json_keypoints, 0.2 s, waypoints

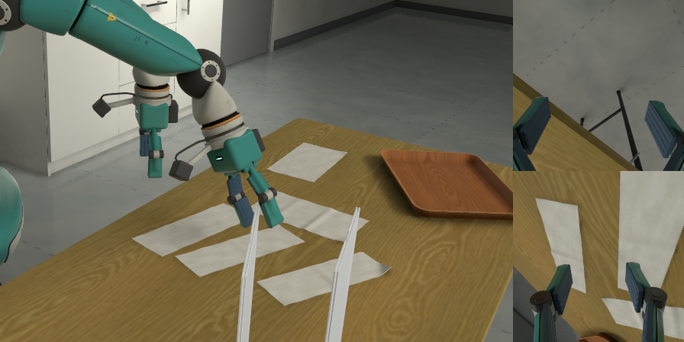R 579 -414 802, 37 -29 -88, -31 86 -41, 58. L 463 -87 756, 0 0 -100, 0 100 0, 96. Camera 267 -1329 1280, 29 88 -38, 96 -28 7
{"right": {"points": [535.0, -378.2, 907.7, 591.1, -446.9, 818.0, 567.0, -380.2, 785.7]}, "left": {"points": [463.3, -86.9, 876.0, 463.2, -29.0, 755.9, 463.2, -145.0, 756.0]}}

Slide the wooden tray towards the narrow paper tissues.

{"right": {"points": [562.0, -360.3, 898.9, 631.1, -426.8, 819.2, 607.1, -374.1, 783.5]}, "left": {"points": [463.3, -87.0, 875.8, 463.2, -29.1, 755.7, 463.2, -145.1, 755.9]}}
